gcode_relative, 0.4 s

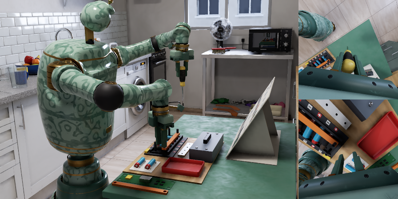R 437 -140 78, 0 0 -100, 76 -66 0, 28. L 430 310 274, -3 5 -100, 78 63 1, 29. Base. Camera 768 -1375 568, -28 93 -24, 96 28 -3

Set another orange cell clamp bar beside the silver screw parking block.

T1 G91 G1 X4.3 Y103.4 Z15.1 A-0.3 B-0.3 C23.5 S27.9
T2 G91 G1 X0.0 Y0.0 Z0.0 A0.0 B0.0 C0.0 S19.0
